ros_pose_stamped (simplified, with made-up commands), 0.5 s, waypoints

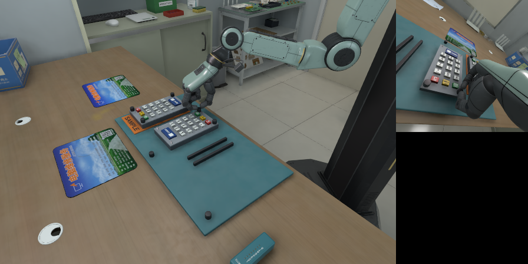R 599 -35 41, 0 0 -100, 98 21 0, 0, tips 22 42 129, 25 69 131, 8 53 77, -14 51 68. Base. Camera 656 705 522, -6 -78 -62, -100 9 -2
pose: {position: {x: 0.5993, y: -0.0350, z: 0.0410}, orientation: {x: -0.630, y: -0.777, z: 0.002, w: 0.001}}
gripper: {position: 0.0003}
thumb: {thumb_x: 0.0220, thumb_y: 0.0416, thumb_z: 0.1290}
index: {index_x: 0.0246, index_y: 0.0689, index_z: 0.1310}
middle: {middle_x: 0.0081, middle_y: 0.0531, middle_z: 0.0767}
ring: {ring_x: -0.0135, ring_y: 0.0508, ring_z: 0.0684}
base: {forward: 0.0000, left: 0.0000, turn_left: 0.000}

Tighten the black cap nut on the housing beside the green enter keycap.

pose: {position: {x: 0.5976, y: -0.0345, z: 0.0399}, orientation: {x: -0.814, y: -0.581, z: -0.002, w: 0.000}}
gripper: {position: 0.0000}
thumb: {thumb_x: 0.0237, thumb_y: 0.0488, thumb_z: 0.1256}
index: {index_x: 0.0257, index_y: 0.0622, index_z: 0.1278}
middle: {middle_x: 0.0081, middle_y: 0.0529, middle_z: 0.0767}
ring: {ring_x: -0.0135, ring_y: 0.0514, ring_z: 0.0671}
